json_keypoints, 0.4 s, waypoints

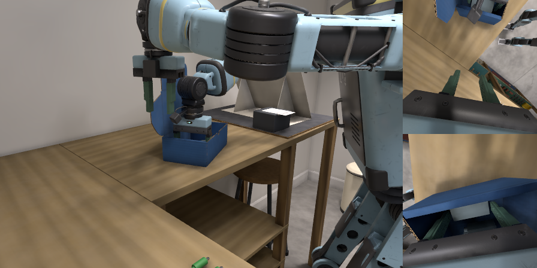R 525 30 21, 1 0 -100, 99 -10 1, 92. L 544 236 210, 1 0 -100, -100 10 -1, 44. Base. Camera 274 882 359, 24 -92 -30, -97 -25 0
{"right": {"points": [524.1, 30.1, 141.0, 469.4, 35.7, 20.5, 580.7, 24.1, 21.4]}, "left": {"points": [542.8, 235.4, 330.0, 512.1, 239.1, 209.6, 576.2, 232.8, 210.3]}, "base": [0.0, 0.0, 0.000]}

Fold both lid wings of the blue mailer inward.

{"right": {"points": [522.8, 23.3, 212.0, 468.2, 29.1, 91.5, 579.5, 17.3, 92.5]}, "left": {"points": [553.3, 208.5, 355.0, 526.7, 212.1, 233.7, 590.7, 205.7, 236.6]}, "base": [-0.1, -0.1, 0.000]}
